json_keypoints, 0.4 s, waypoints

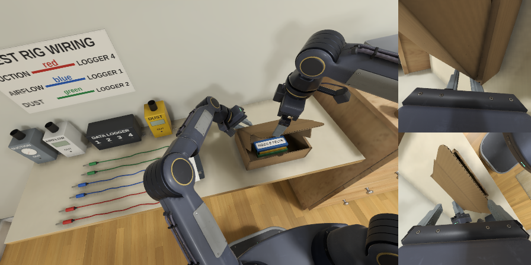R 438 -94 248, 15 -1 -99, -74 67 -12, 110. L 570 -67 57, -8 -70 -71, 9 70 -71, 25. Base. Camera 160 212 692, 58 -11 -81, -31 -94 -10
{"right": {"points": [420.9, -92.4, 366.5, 486.3, -137.3, 255.5, 390.6, -50.8, 240.1]}, "left": {"points": [579.7, 16.9, 141.4, 571.9, -51.6, 40.6, 568.0, -83.2, 72.5]}, "base": [0.0, 0.0, 0.000]}

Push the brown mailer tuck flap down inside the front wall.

{"right": {"points": [373.8, -85.5, 355.1, 465.3, -134.2, 266.5, 377.3, -48.9, 223.8]}, "left": {"points": [574.1, 14.7, 138.6, 566.4, -53.6, 37.8, 562.5, -85.3, 69.6]}, "base": [0.1, 0.0, 0.000]}
